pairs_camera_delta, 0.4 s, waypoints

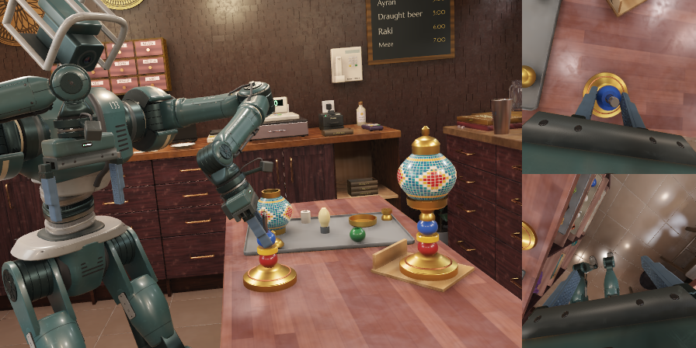R -299 54 832, 8 98 18, -64 19 -75, 110. L 12 139 1049, 53 84 14, -5 20 -98, 41. Base. Camera 430, -8 -98 -18

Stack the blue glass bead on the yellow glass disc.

R: position x=+0 y=+0 z=+0 | L: position x=-1 y=+2 z=+0 grip=-5 | base forward=+0 left=+0 turn_left=+0.0
